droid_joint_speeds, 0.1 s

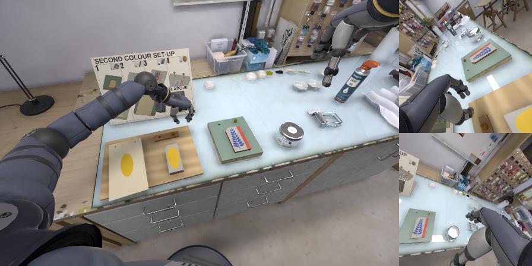R joints 106 41 -73 105 -104 97 -119, 537 -150 422, 0 0 -100, 100 0 0, 96, tips 15 -12 123, 21 106 124, 4 106 125, -13 107 122, -28 104 102. L joints 50 46 -50 89 77 -63 -24, 586 216 103, 0 0 -100, -60 80 0, 27, tips 15 -26 124, 24 -68 125, 6 -68 125, -10 -40 66, -22 -39 59. Torso joints 833. Base. Camera 124 20 620, 61 16 -77, 26 -97 0

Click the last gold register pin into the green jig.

[0.00, 0.00, 0.00, 0.01, 0.00, 0.00, 0.00, 0.00, 0.000, 0.000, 0.000, 0.000, 0.000, 0.000, 0.000, 0.000, 0.000, 0.000, 0.000, 0.000, 0.000, 0.000, 0.000, -0.24, 0.26, 0.12, -0.06, 0.42, 0.00, -0.77, 0.72, 0.000, 0.000, 0.000, 0.000, 0.000, 0.000, 0.000, 0.000, 0.000, 0.000, 0.000, 0.000, 0.000, 0.000, 0.000, 0.000, 0.000, 0.000, 0.00]
